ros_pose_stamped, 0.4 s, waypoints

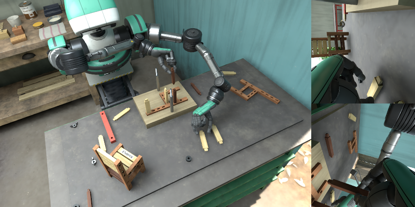R 387 263 175, 87 0 -50, 1 100 1, 3, tips 16 34 124, 16 57 125, 7 45 63, -10 43 56, -22 42 51. L 684 260 47, 67 -22 -71, 33 95 0, 22, tips 15 -21 124, 15 -73 125, 7 -43 74, -10 -40 66, -22 -39 60. Base. Camera 1126 -80 843, -64 21 -74, 40 91 -9
right_pose: {position: {x: 0.3867, y: 0.2634, z: 0.1752}, orientation: {x: 0.005, y: 0.866, z: 0.001, w: 0.500}}
right_gripper: {position: 0.0026}
right_thumb: {thumb_x: 0.0163, thumb_y: 0.0335, thumb_z: 0.1239}
right_index: {index_x: 0.0159, index_y: 0.0571, index_z: 0.1251}
right_middle: {middle_x: 0.0067, middle_y: 0.0451, middle_z: 0.0629}
right_ring: {ring_x: -0.0098, ring_y: 0.0429, ring_z: 0.0559}
right_little: {little_x: -0.0218, little_y: 0.0417, little_z: 0.0508}
left_pose: {position: {x: 0.6845, y: 0.2602, z: 0.0472}, orientation: {x: 0.153, y: 0.912, z: -0.060, w: 0.375}}
left_gripper: {position: 0.0221}
left_thumb: {thumb_x: 0.0148, thumb_y: -0.0210, thumb_z: 0.1244}
left_index: {index_x: 0.0151, index_y: -0.0729, index_z: 0.1253}
left_middle: {middle_x: 0.0067, middle_y: -0.0433, middle_z: 0.0739}
left_ring: {ring_x: -0.0098, ring_y: -0.0403, ring_z: 0.0660}
left_little: {little_x: -0.0217, little_y: -0.0393, little_z: 0.0596}
base: {forward: 0.0000, left: 0.0000, turn_left: 0.000}

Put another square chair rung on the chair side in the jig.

right_pose: {position: {x: 0.3864, y: 0.2635, z: 0.1436}, orientation: {x: 0.006, y: 0.866, z: 0.002, w: 0.500}}
right_gripper: {position: 0.0000}
right_thumb: {thumb_x: 0.0166, thumb_y: 0.0407, thumb_z: 0.1220}
right_index: {index_x: 0.0170, index_y: 0.0500, index_z: 0.1231}
right_middle: {middle_x: 0.0067, middle_y: 0.0448, middle_z: 0.0635}
right_ring: {ring_x: -0.0099, ring_y: 0.0431, ring_z: 0.0556}
right_little: {little_x: -0.0213, little_y: 0.0414, little_z: 0.0511}
left_pose: {position: {x: 0.6842, y: 0.2603, z: 0.0484}, orientation: {x: 0.154, y: 0.912, z: -0.060, w: 0.375}}
left_thumb: {thumb_x: 0.0149, thumb_y: -0.0209, thumb_z: 0.1244}
left_index: {index_x: 0.0151, index_y: -0.0724, index_z: 0.1252}
left_middle: {middle_x: 0.0066, middle_y: -0.0439, middle_z: 0.0730}
left_ring: {ring_x: -0.0098, ring_y: -0.0404, ring_z: 0.0658}
left_little: {little_x: -0.0213, little_y: -0.0393, little_z: 0.0590}
base: {forward: -0.0002, left: 0.0003, turn_left: 0.000}
